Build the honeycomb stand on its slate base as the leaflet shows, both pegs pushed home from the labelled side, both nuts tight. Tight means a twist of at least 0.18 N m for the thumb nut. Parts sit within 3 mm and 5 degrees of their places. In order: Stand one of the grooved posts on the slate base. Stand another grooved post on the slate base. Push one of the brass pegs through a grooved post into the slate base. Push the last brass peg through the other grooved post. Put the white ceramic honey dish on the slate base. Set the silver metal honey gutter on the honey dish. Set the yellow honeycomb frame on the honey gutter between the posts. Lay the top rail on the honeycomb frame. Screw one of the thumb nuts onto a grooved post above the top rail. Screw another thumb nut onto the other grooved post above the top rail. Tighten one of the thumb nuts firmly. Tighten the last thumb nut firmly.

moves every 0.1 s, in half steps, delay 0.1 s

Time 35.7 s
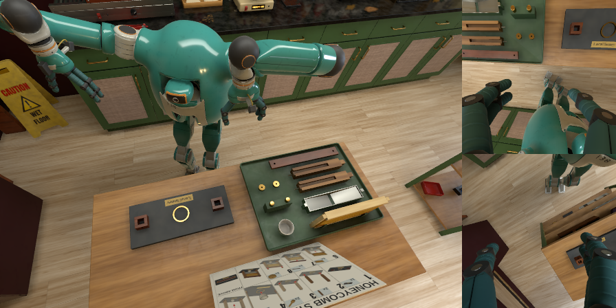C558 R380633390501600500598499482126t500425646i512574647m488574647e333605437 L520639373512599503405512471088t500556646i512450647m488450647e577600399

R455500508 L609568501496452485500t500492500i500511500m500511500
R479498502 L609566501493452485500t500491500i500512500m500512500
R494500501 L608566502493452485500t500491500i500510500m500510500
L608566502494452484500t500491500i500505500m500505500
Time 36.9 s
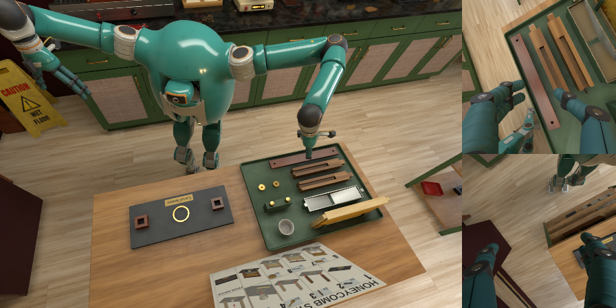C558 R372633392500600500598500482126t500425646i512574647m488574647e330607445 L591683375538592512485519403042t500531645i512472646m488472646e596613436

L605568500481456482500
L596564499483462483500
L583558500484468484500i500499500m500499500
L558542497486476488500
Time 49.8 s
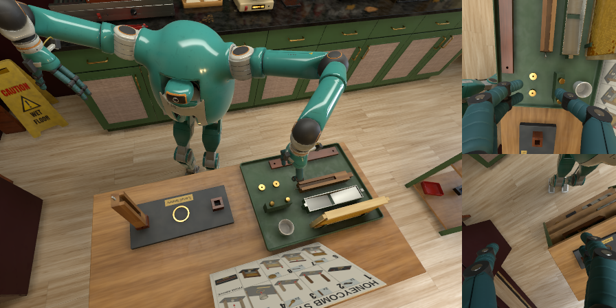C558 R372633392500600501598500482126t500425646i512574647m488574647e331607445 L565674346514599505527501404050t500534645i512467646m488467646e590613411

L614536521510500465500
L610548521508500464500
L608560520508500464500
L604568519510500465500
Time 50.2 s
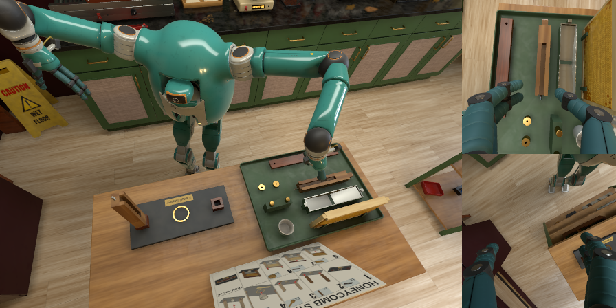C558 R372633392500600500598500482126t500425646i512574647m488574647e330606445 L591681351538592511527500404050t500534645i512467646m488467646e592615415

L601570519509500467500
L592566518507502469500e495514482
L580558515507502473500
L558542509504500481500
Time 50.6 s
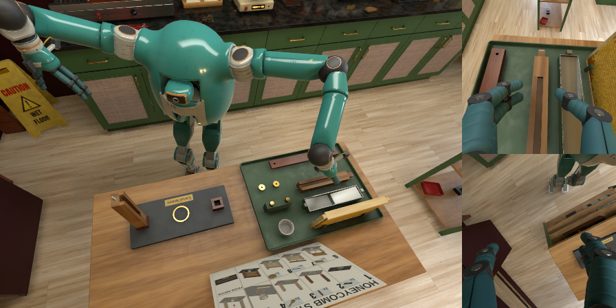C558 R372633392500600501598500482126t500425646i512574647m488574647e330607445 L613696356559579517527501404050t500534645i512467646m488467646e592619413

L540530509502500487500
L519514504
L506504502
L500500500500500500500
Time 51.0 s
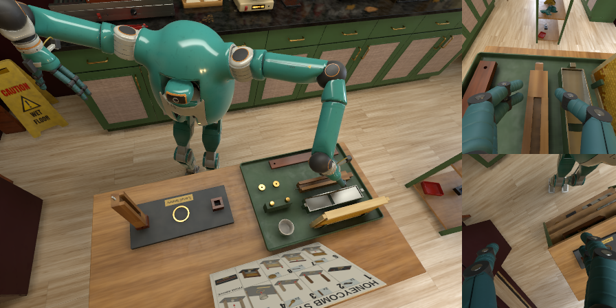C558 R372633392500600501598500482126t500425646i512574647m488574647e331607445 L623702357567572519527500404050t500534645i512467646m488467646e592621410

hold
L498502499
L498506499t500496500i500504500m500504500
L499512502t500499500i500501500m500501500
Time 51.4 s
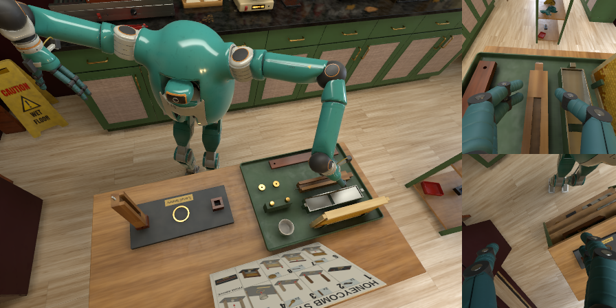C558 R372633392500600501598500482126t500425646i512574647m488574647e331607445 L623702357567572519527500404049t500534645i512467646m488467646e591621410

L500520503501500498500t500494499i500505499m500505499
L500524500t500501500i500499500m500499500
L500526500i500499500m500499500
L500526500
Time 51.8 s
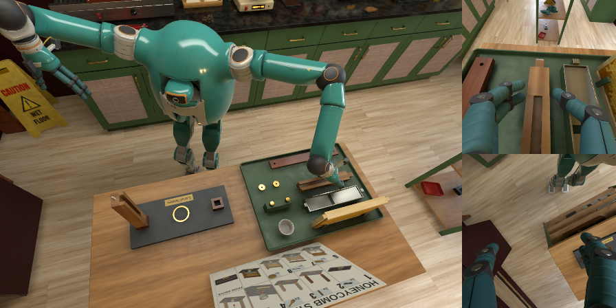C558 R372633392500600501598500482126t500425646i512574647m488574647e331607445 L623707357568571519527500404044t500531645i512470646m488470646e591622408

L500524500
L498522499
L500518500
L500512500
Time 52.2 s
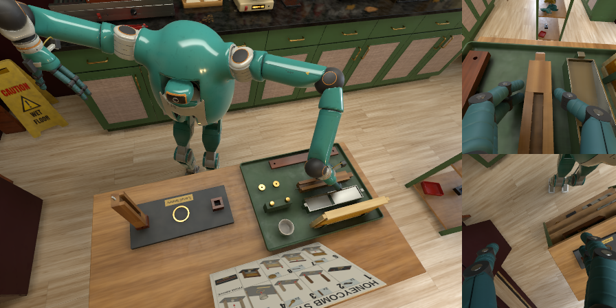C558 R372633392500600501598500482126t500425646i512574647m488574647e331607445 L623712357568571519527500404047t500533645i512469646m488469646e590624406

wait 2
L500500500
hold
Lt500497500i500504500m500504500
Lt500489500i500511500m500511500
Li500511500m500511500
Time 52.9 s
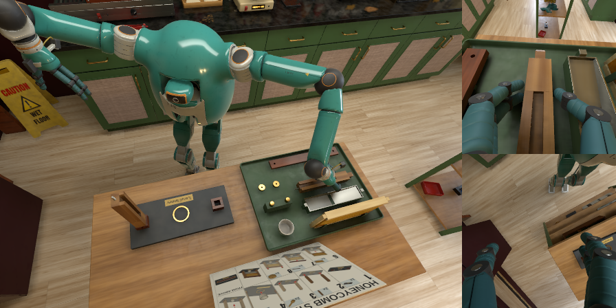C558 R372633392500600501598500482126t500425646i512574647m488574647e331607445 L623713357568571519527500404046t500532645i512469646m488469646e590625405

Lt500489500i500511500m500504500
Lt500490497i500507498m500507498
Lt500478491i500516494m500517494
Lt500468484i500525490m500525490
Lt500469485
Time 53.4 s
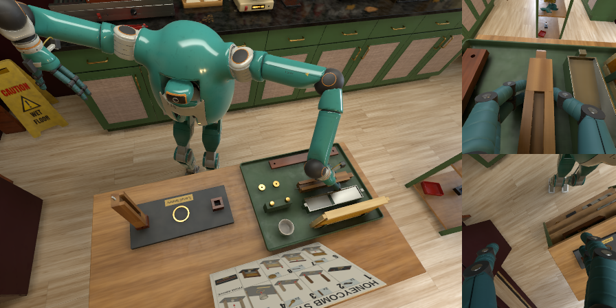C558 R372633392500600501598500482126t500425646i512574647m488574647e330607445 L623713357568571519527500404034t500526646i512475647m488474647e590625405

Lt500468485i500526490m500527490
hold
hold
L500492500
L500480500
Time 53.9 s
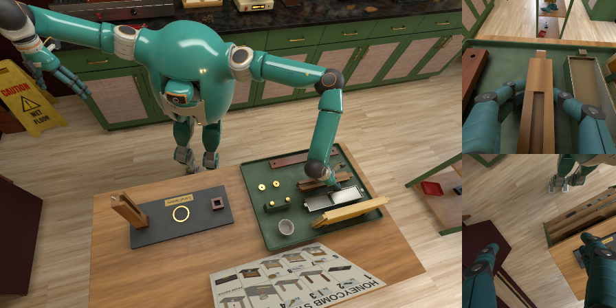C558 R372633392500600501598500482126t500425646i512574647m488574647e331607445 L623713357568571519527500404033t500525645i512475647m488475646e590625405

L500464500
L498452499
L496442499502502501500
L485440497508506503500
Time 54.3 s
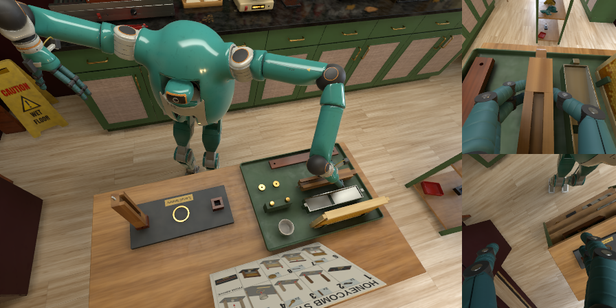C558 R372633392500600501598500482126t500425646i512574647m488574647e331607445 L623705357568571519526500404033t500525645i512475646m488475647e591622408

L463442496518516505500
L439448494529530508500
L412454490541544511500
L390460486551552514500e483488469
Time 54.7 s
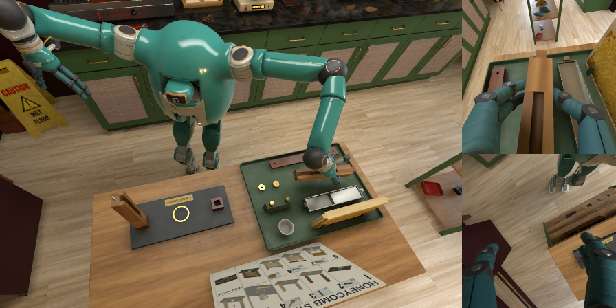C558 R372633392500600501598500482126t500425646i512574647m488574647e331607445 L613693356568571519510517402033t500525645i512475646m488475647e592619411

Re500500500 L378462486557558516500e476488454
L374462485559560517500e470486449
L374468488562562516500
L375460486559560517500
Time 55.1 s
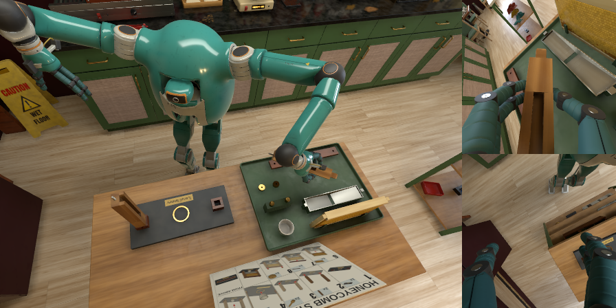C558 R372634391500600501598500482126t500425646i512574647m488574647e330607444 L587685353569570519466554423033t500525645i512475646m488475647e587617403

L375464483559560517500e442478433
L374470481561560518500e423458429
L374476471559560517500e404448428
L377480463559560517500e389446432
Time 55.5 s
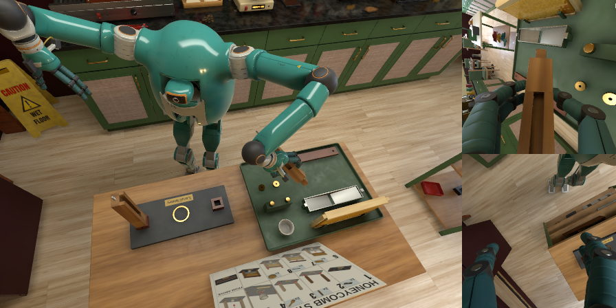C558 R372633392500600500598500482126t500425646i512574647m488574647e330607444 L560678350569570519434571475033t500525645i512475646m488475647e575612389

L379488457559562517500e384462436
L378490454559562517500e380472445
L380494452559562517500e381490451
L380500452559562517500e381502458
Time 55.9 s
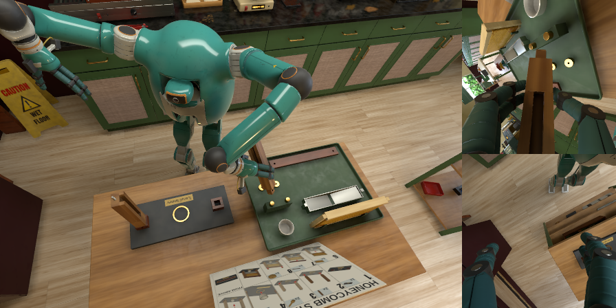C558 R372633391500600501598500482126t500425646i512574647m488574647e330607444 L534675341569570518429561537033t500525645i512475646m488475647e550603375

L383512455559562517500e384520463
L384516456559560517500e384530470
L394522460555556516500e387536480
L406526466547550513500
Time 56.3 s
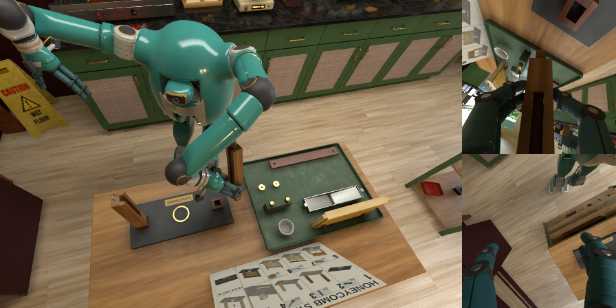C558 R372633392500600500598500482126t500425646i512574647m488574647e330607444 L509678331569570518452526584033t500525645i512475647m488475646e524606367

L431518473534538511500
L455516483524526507500
L480506491512514504500
hold
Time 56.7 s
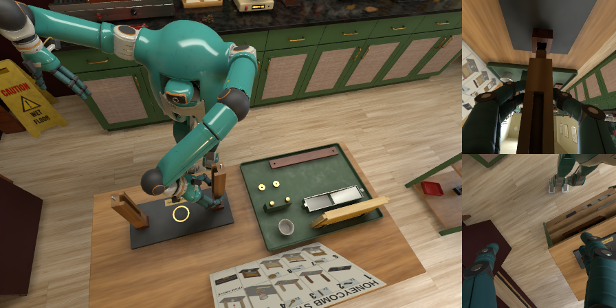C558 R372633392500600501598500482126t500425646i512574647m488574647e331607445 L496682326569571518473502596033t500525645i512475647m488475646e508615365

hold
L502500501
hold
L500504500
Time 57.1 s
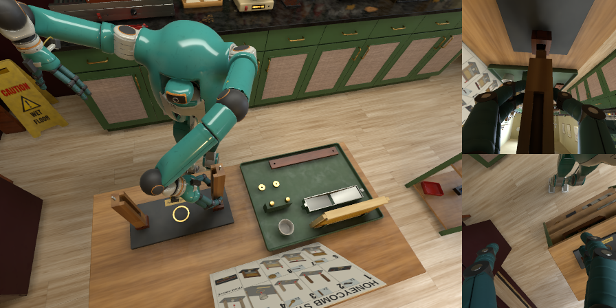C558 R372633392500600501598500482126t500425646i512574647m488574647e331607445 L496682326569571517474501597033t500525645i512475647m488475647e507616365

L500508500498500499500
L503514500
L504518501
L502518501
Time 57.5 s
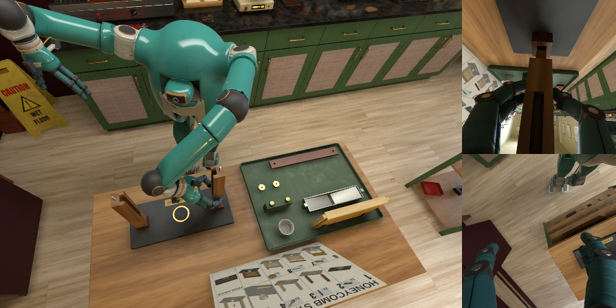C558 R372633392500600501598500482126t500425646i512574647m488574647e330607445 L496684326569571517474502597033t500525645i512475647m488475647e507617364

L500518500
L500520500
L500522500
L500524500
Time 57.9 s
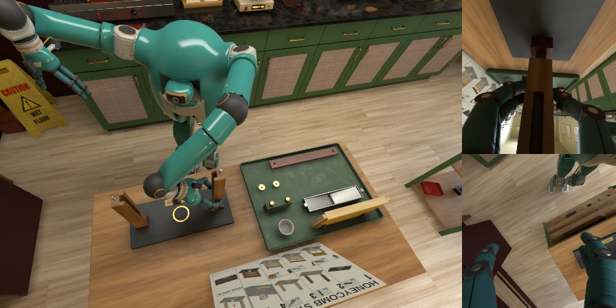C558 R372633392500600501598500482126t500425646i512574647m488574647e330607445 L496689326569571517474502597033t500525645i512475647m488475647e507619364

L500524500
L500520500
L500514500
hold
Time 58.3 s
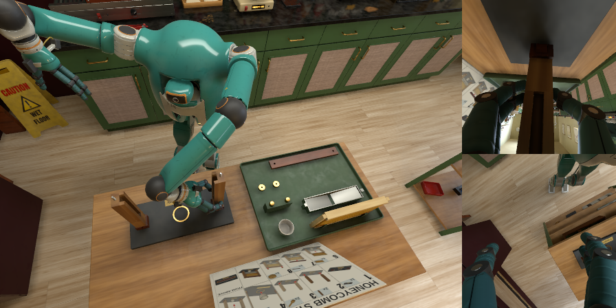C558 R372633392500600501598500482126t500425646i512574647m488574647e330607445 L496693326569571517474502597033t500525645i512475646m488475646e507622363

hold
L500506500500500500500
hold
Lt500476490i500521493m500521493
Lt500491497i500507498m500507498
Lt500501500i500499500m500499500
Lt500502500i500498500m500498500
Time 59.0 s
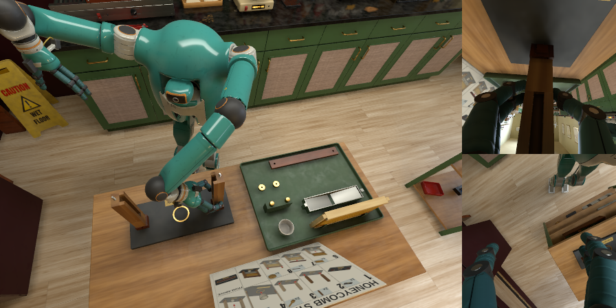C558 R372633392500600501598500482126t500425646i512574647m488574647e331607445 L496694326569570517474502597035t500526645i512474647m488474647e506623363

Lt500503500i500497500m500497500
Lt500503500i500496500m500496500
Lt500506500i500494500m500495500
Li500496500
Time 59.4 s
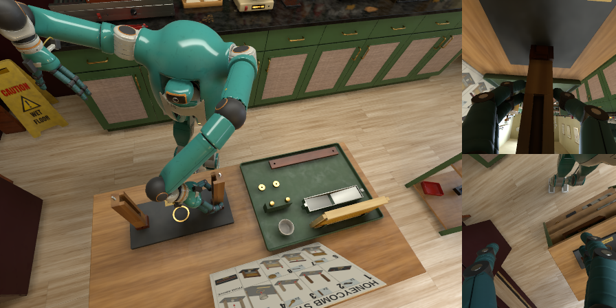C558 R372633392500600501598500482126t500425646i512574647m488574647e330607444 L496694326569570517474502597042t500530645i512470647m488470647e506623363

hold
hold
hold
L496494499t500500501
L491488499
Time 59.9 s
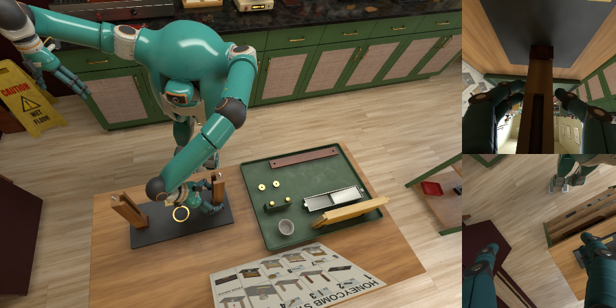C558 R372633392500600501598500482126t500425646i512574647m488574647e330607445 L496694326569570517474502597049t500534645i512467647m488467647e506623363

L483478496
L479470495
L471464497498498499500
L466462500497496500500
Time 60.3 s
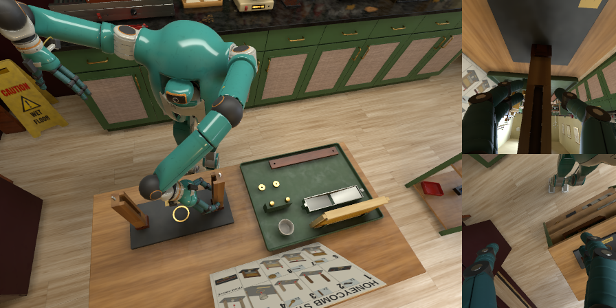C558 R372633392500600501598500482126t500425646i512574647m488574647e330607445 L492689325569571517474503596049t500534646i512467647m488467647e504622364

L452466513492490504500e468478511
L443468529484480506500e470462515
L437474549478468507500e481456516
L442478565473458510500
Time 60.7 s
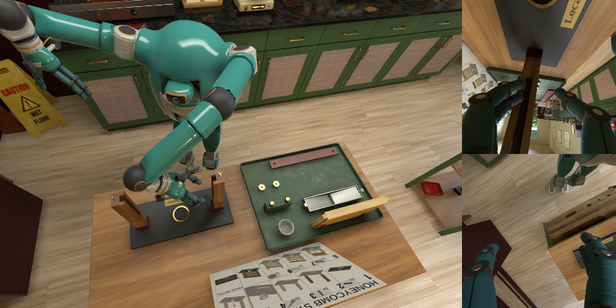C558 R372633392500600501598500482126t500425646i512574647m488574647e330607444 L481682329565574518463510592049t500534646i512467647m488467647e497617366

L470476571469452513500
L506468572469448513500
L548464570472446512500
L581460569475446512500
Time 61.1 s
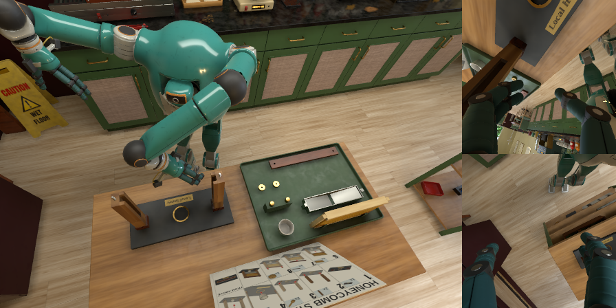C558 R372633392501600500598500482126t500425646i512574647m488574647e330607444 L477676345552583521433524570049t500534646i512467647m488467647e505604369

L597458568476444513500
L602460564479442512500
L602468549482442512500
L600482531483440510500
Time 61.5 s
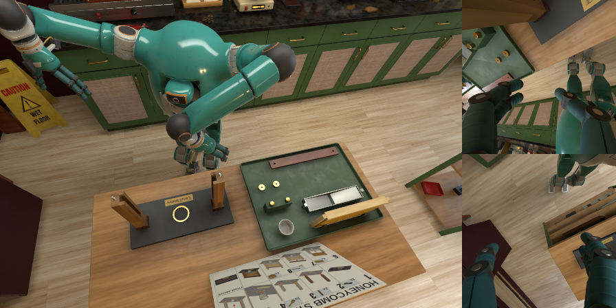C558 R372633392501600501598500482126t500425646i512574647m488574647e330607444 L497668358535591523409526532049t500534646i512467647m488467647e534589378

L598506500486440510500
L596526472490440510500
L593542448493442510500
L592550435494442508500e565556511
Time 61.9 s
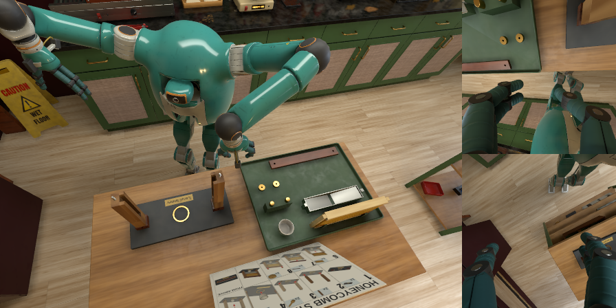C558 R372633392501600501598500482126t500425646i512574647m488574647e330607444 L517670357516595526403520487049t500534646i512467647m488467647e560591389

L591556429495440507500
L592558428497440508500
L589554425499440509500
L582556428503442510500
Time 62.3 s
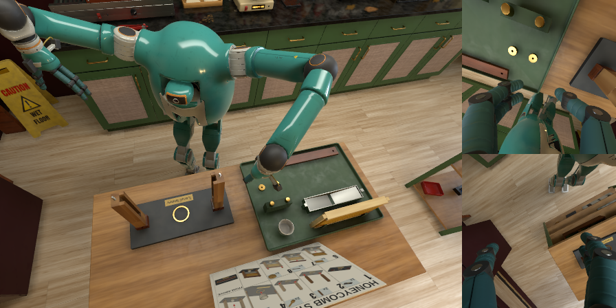C558 R372633392500600500598500482126t500425646i512574647m488574647e330607444 L536682341498596527417513446049t500534646i512467647m488467647e570602390

L565554431504446508500e496554471
L548548436503454507500
L527536451503466507500
L510528465503478502500
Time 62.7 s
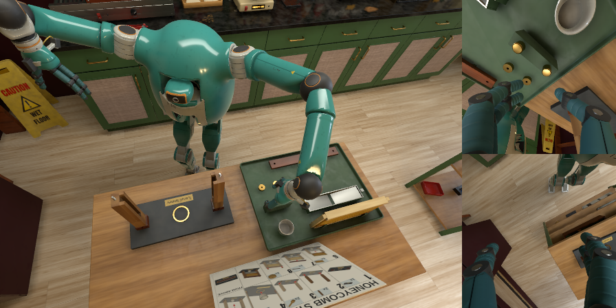C558 R372633392500600500598500482126t500425646i512574647m488574647e331606445 L549692327482595526442511419049t500534646i512467647m488467647e570613384

L501510481500488500500
hold
L500500500
hold
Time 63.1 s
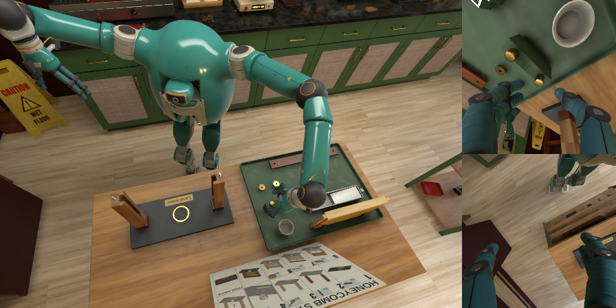C558 R372633392500600501598500482126t500425646i512574647m488574647e331606445 L549695324479594526449512415049t500534646i512467647m488467647e567617380

Lt500495500i500504500m500504500
L500502500t500487500i500512500m500512500
L500502500i500512500m500512500
L500506500t500492498i500507499m500506499
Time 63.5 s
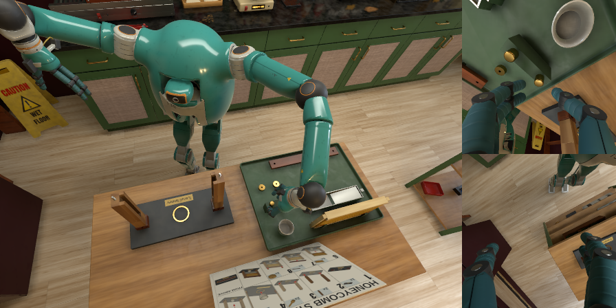C558 R372633392500600501598500482126t500425646i512574647m488574647e331606445 L549695324479594525449512415035t500526646i512474647m488474647e567617380

L501508498499500502500t500497500i500503500m500502500
L501510498t500492497i500506498m500506498
L500512500t500483494i500513496m500513496
L500518500500502500500t500498500i500502500m500502500
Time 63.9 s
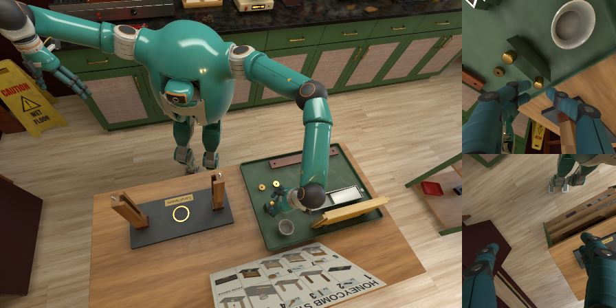C558 R372633392500600501598500482126t500425646i512574647m488574647e331606445 L549697324479594525448511415019t500517644i512481646m488481646e567618380

L500522500t500507503i500496502m500497502
L500520500
L500514500
hold
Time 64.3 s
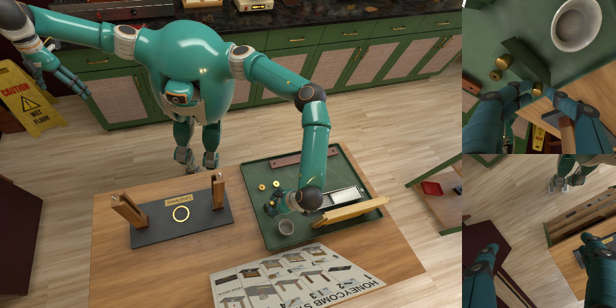C558 R372633392500600501598500482126t500425646i512574647m488574647e331606445 L550701324479594525448511415022t500520646i512481647m488481647e567620379

L498502499t500501500
hold
hold
Lt500495500i500504500m500504500
Li500505500m500505500
